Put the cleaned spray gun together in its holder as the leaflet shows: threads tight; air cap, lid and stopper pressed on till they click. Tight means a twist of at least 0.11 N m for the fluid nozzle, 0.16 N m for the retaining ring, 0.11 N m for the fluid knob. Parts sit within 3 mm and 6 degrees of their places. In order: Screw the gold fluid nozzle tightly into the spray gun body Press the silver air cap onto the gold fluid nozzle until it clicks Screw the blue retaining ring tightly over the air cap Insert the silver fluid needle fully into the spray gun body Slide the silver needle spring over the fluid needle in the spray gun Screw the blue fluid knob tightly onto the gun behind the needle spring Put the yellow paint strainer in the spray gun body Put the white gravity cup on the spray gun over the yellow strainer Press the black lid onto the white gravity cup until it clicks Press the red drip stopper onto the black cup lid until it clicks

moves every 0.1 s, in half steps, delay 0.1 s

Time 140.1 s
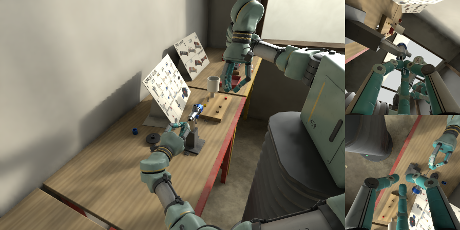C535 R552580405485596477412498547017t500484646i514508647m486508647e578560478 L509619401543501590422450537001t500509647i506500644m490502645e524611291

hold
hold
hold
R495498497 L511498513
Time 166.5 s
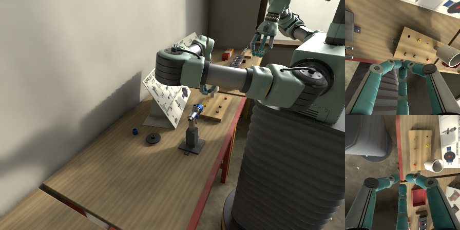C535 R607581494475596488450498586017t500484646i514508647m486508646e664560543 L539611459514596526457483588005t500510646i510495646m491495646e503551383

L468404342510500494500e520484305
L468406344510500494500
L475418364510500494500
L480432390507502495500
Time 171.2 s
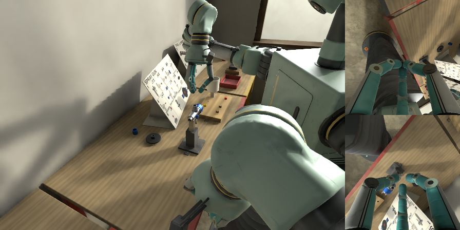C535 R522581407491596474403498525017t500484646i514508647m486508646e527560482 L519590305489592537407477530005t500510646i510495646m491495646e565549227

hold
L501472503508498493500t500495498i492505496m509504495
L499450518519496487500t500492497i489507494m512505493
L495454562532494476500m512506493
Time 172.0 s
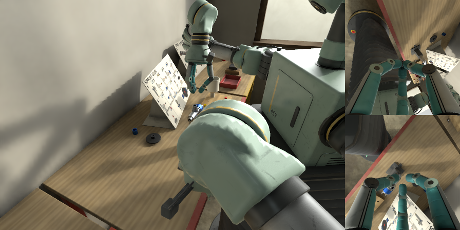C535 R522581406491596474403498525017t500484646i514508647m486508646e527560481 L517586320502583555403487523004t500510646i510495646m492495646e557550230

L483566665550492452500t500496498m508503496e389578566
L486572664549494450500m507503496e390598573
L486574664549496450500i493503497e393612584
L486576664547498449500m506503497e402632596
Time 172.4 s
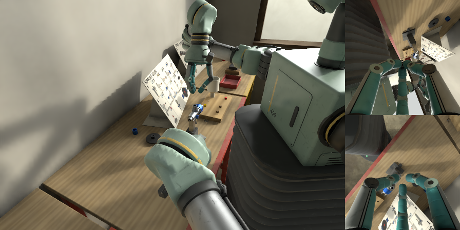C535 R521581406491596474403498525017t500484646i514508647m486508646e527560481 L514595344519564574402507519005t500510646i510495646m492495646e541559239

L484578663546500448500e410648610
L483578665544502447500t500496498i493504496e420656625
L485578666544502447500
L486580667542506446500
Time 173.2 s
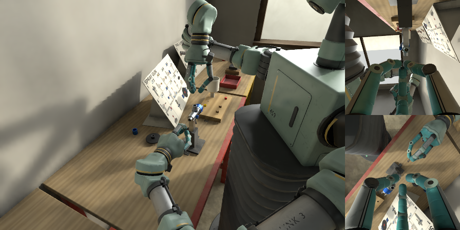C535 R521581407491596474403498525017t500484646i514508647m486508646e527560481 L509617392543511589418546534005t500510646i510495646m491495646e520602276

hold
hold
L503500502
hold
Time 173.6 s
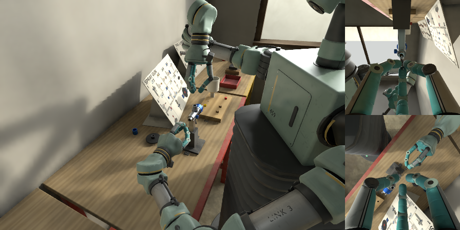C535 R521581407491596474403498525017t500484646i514508647m486508646e527560481 L509620399545501589423550538005t500510646i510495646m491495646e520611287

hold
hold
R503498499
L502498497
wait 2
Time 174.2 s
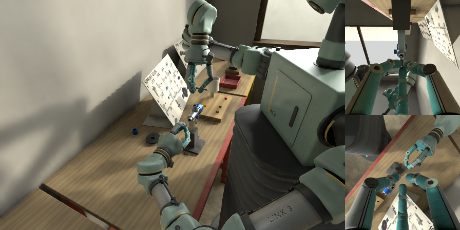C535 R521581407491596474403498525017t500484646i514508647m486508646e527560481 L509620399545501589422550538005t500510646i510495646m491495646e520611288

hold
hold
L514496512495494504500
L525492528492488507500i493502496
L529492535492488507500
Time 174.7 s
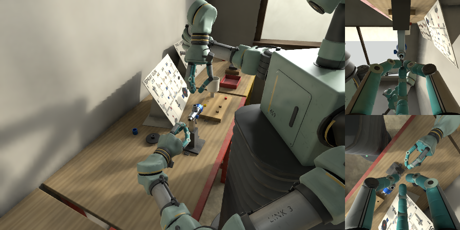C535 R521581407491596474403498525017t500484646i514508647m486508646e527560481 L509620400544502590422550537005t500510646i510495646m491495646e520611288

L526492531494490503500
L518494524
L513496517i492504496m508504496
Lt501495498
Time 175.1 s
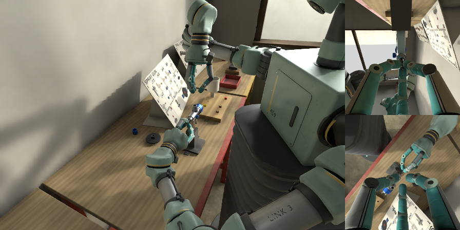C535 R521581407491596474403498525017t500484646i514508647m486508646e527560481 L512619405539506592419550531005t500510646i509494646m491495646e520610287

L504498505
hold
hold
Lt501496498i493504496m507503496
hold
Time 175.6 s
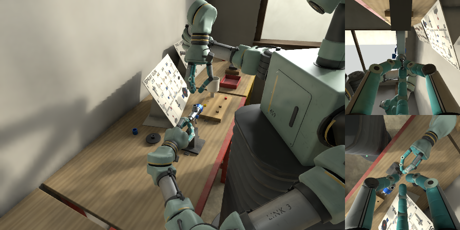C535 R521581407491596474403498525017t500484646i514508647m486508646e527560481 L513620406539506592419550531005t500510646i509494646m491495646e520610288

Lt501497498i494504497m506502497
L505496503i494503497
L509496508i493503496
L511496513t501495498i491504496m508503496
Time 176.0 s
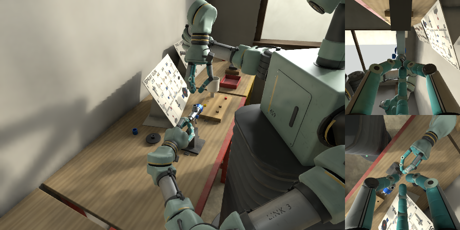C535 R521581407491596474403498525017t500484646i514508647m486508646e527560481 L512620406539506592419550531005t500510646i510495646m491495646e520610288

L511498513t501494497i491505495m509504495
L509498512t501493497i490505495m510504495
L508498509t501494497m509504495
Lt501494497i491505495
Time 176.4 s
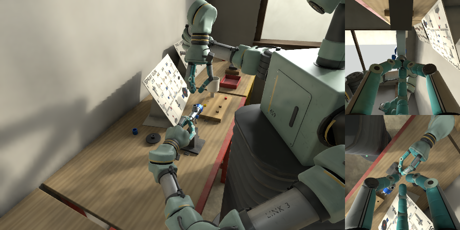C535 R521581407491596474403498525017t500484646i514508647m486508646e527560481 L514619408539506592419550531005t500510646i510495646m491495646e519610290

hold
Lt501495498m508504496
Lt501495498
Lt501495498i492504496
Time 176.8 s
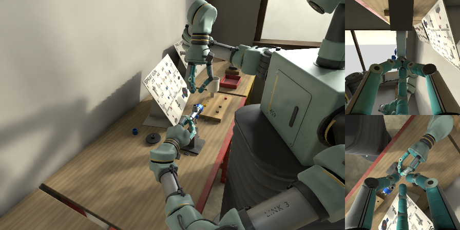C535 R521581407491596474403498525017t500484646i514508647m486508646e527560481 L514619409539506592419550531004t500510646i510495646m491495646e519610290

Lt501495498m508503496
Lt500497498i494503497m506502497
Lt500499499i498501499m502501499
Lt500501500i501500500m499500500
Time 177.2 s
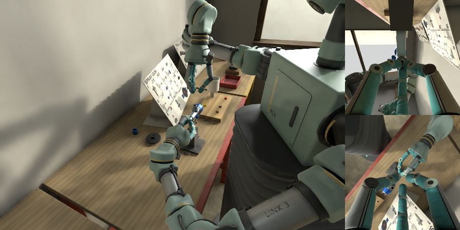C535 R521581407491596474403498525017t500484646i514508647m486508646e527560481 L514619409539506592419550531005t500510646i510495646m491495646e519610290

Lt500502500i502499500m498499500
Lt500503500i503498500m497498500
Lt500504500i503498500m496498500
Lt500504500i503498500m496498500
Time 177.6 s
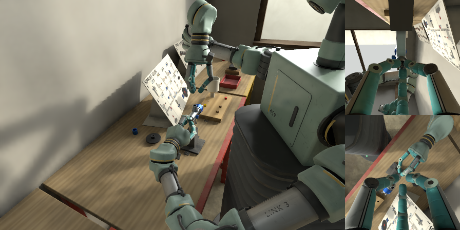C535 R521581407491596474403498525017t500484646i514508647m486508646e527560481 L514619409539506592419550531010t500513646i512494646m489494646e519610290

Lt500503500m497498500
L502498497502502501500
L499498490505506498500
L495500484509512496500
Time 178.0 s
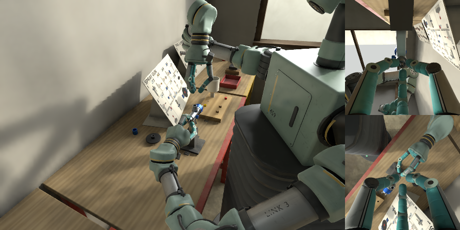C535 R521581407491596474403498525017t500484646i514508647m486508646e527560481 L514619409539506592419550531017t500517646i515492646m485492646e519611290

L492498477510512494500
L492496473
L505488471504504497500
L520482472
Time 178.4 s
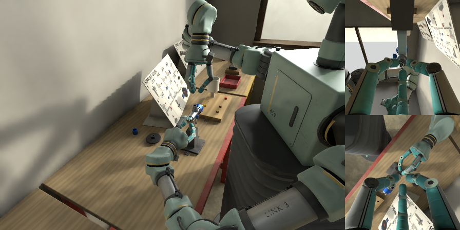C535 R521581407491596474403498525017t500484646i514508647m486508646e527560481 L513620407544502590422550537018t500517646i515492646m485492646e520612291

L528482483
L524486498
L518492508
L514496512
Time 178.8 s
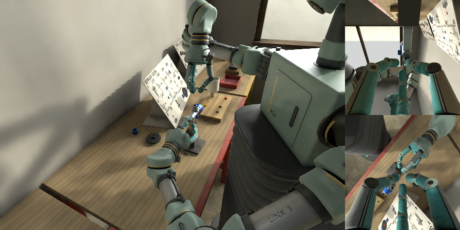C535 R521581407491596474403498525017t500484646i514508647m486508646e527560481 L516618404545501590422550538018t500517646i515492646m485492646e521612288

L509498512
L508498509
hold
hold
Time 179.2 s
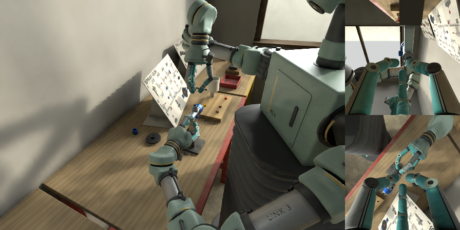C535 R521581407491596474403498525017t500484646i514508647m486508646e527560481 L517618406545501589422550538018t500517646i515492646m485492646e521612289

hold
Lt500501501
hold
Lt500502501
L504496500
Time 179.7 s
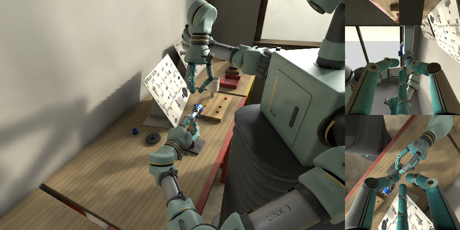C535 R521581407491596474403498525017t500484646i514508647m486508646e527560481 L517618406544501590422550538017t500516646i515492646m485492646e521612289

L500496491
L493496480
L485496462
L477496451
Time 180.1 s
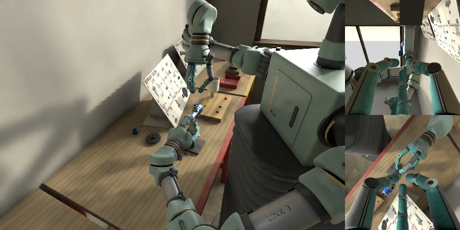C535 R521581407491596474403498525017t500484646i514508647m486508646e527560481 L517617405545501589422550538019t500518647i515492646m485492646e521612289

L480496454t500499500
hold
hold
hold
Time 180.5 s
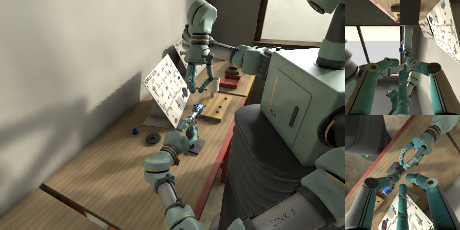C535 R521581407491596474403498525017t500484646i514508647m486508646e527560481 L514617399544501590422550538018t500518647i515492646m485492646e521611285

hold
hold
R482512508503518495500t500496501i504502500m495502500 L503488470490496506500
R457528519504536489500t500489501i509505500m490505500 L506478437480494512500
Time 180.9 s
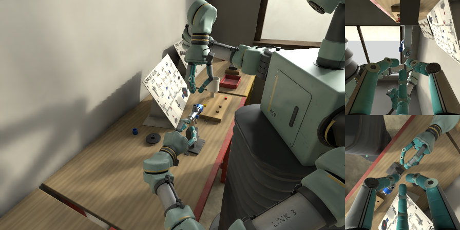C535 R521581407491596474403498525017t500484646i514508647m486508646e527560481 L513617399545501590422550538018t500517647i515492646m485492646e521611284

R423552535506564481500t500490500 L507462389464488519500
R399570549509584475500 L508452355454486525500
R380582559513600473500 L509444333448482528500
R372588564515608474500 L512440323442482529500
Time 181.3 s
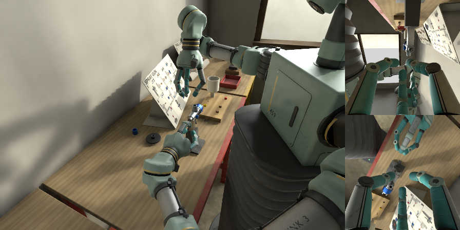C535 R512587411493597478412504548036t500473646i522513647m478513646e529563483 L514614387540517590417549527018t500517647i515492646m485492646e522599270

R369590566517612478500 L514438320442482529500
R369592569518612480500e480538479 L514438320439482530500
R368594568520614484500 L514438320439482530500
R368594568521614487500 L512440321439480530500
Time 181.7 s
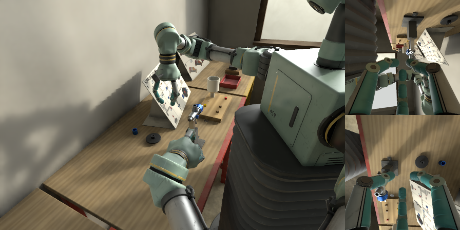C535 R493600420497599488451509587038t500473646i523513647m477513647e528567483 L515606360526548584409541506018t500517647i515492646m485492646e531573248

R368594568522614489500e457524450 L512440321439480530500
R368596568523614492500e454512444 L512442321438480532500
R370596567525614496500e450508435 L513442322438482532500
R371596565525612500500e442512419 L512444328439482530500e609440453
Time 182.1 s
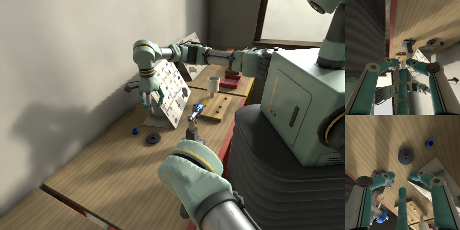C535 R473615430502600499508500600038t500473646i523513647m477513647e523572477 L516599333509574567404525486018t500517647i515492646m485492646e549554234

R378600562526610503500e437520405 L511450350447484525500
R385600557527606506500e437526391 L509458379457486519500
R413600545526594508500e447528399 L507472419470492513500
R442594529521578507500e460534413 L503484454
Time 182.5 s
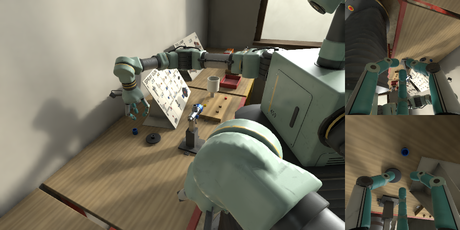C535 R455629440506599510560488579038t500473646i523513647m477513647e515573465 L517592309492589544404505473018t500517647i515492646m485492646e565547227

R471568516517554507500 L502492480
hold
R498516503
R502504501
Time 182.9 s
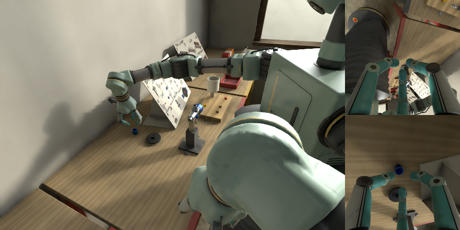C535 R447642444509598517583483553038t500473646i523513647m477513647e510578455 L517590303489592538404500471018t500517647i515492646m485492646e568546227

hold
R503498499499500502500
hold
hold
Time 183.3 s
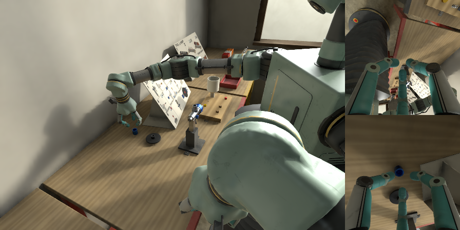C535 R447643444508598518584484551038t500473646i523513647m477513647e510578454 L517590303489592537404500471018t500517647i515492646m485492646e568546227

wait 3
R503498502
L503496504
hold
hold
R503498502
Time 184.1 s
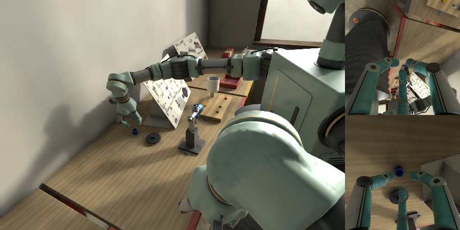C535 R447643444508598518584484552038t500473646i523513647m477513647e510578455 L517590303489592537404500471018t500517647i515492646m485492646e567546227

L503498502
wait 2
R504514500
R504530500
R504540500
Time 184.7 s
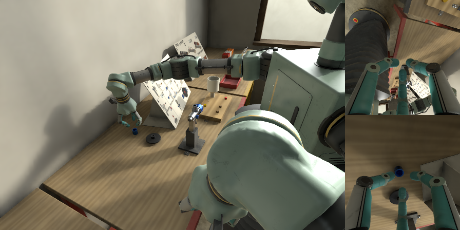C535 R447643444508598518584484551038t500473646i523513647m477513647e510578455 L518590303489592537404500471018t500517647i515492646m485492646e567546227

R504542500
R504540500
R504540500
R504536500
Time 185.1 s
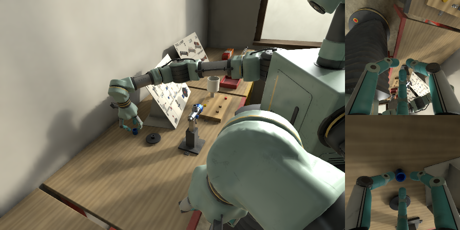C535 R447650444508598518584484551038t500473646i523513647m477513647e510582454 L517590303489592537404500471018t500517647i515492646m485492646e567546227

R504530500
R502520501
hold
hold
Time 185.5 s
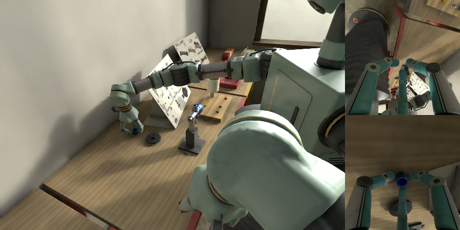C535 R447655444508598518584484551038t500473646i523513647m477513647e510585453 L518590303489592537404500471018t500517647i515492646m485492646e567546227

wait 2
Rt500504500i496497499m504498500
Ri495497499
Rt500504500i495497500m504498500
Rt500504500i496498500m504498500
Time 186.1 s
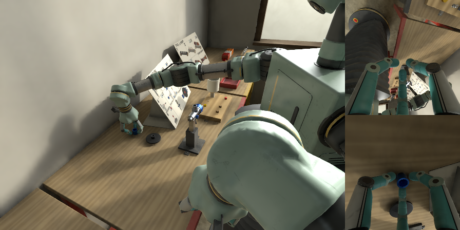C535 R447655444508598518584484551032t500476646i520512646m479512647e510586452 L518590303489592537404500471018t500517647i515492646m485492646e567546227

Rt500504500m504498500
R504496500t500501500i498499499m502499499
Rt500506498i491495496m508495496
Rt500511495i485491492m515491492
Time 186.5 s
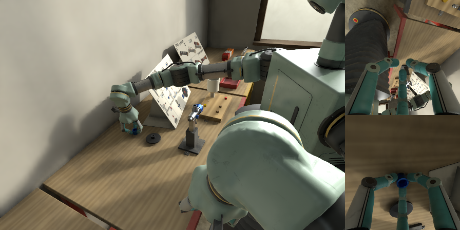C535 R447655444508598518584484552024t500479646i517510647m482510647e510586452 L518590303489592537404500471018t500517647i515492646m485492646e567546227

Rt500513494i484491491m516491491
R503494502t500511495i485492492m515492492
R503490502i486493493
R503482502m514493493
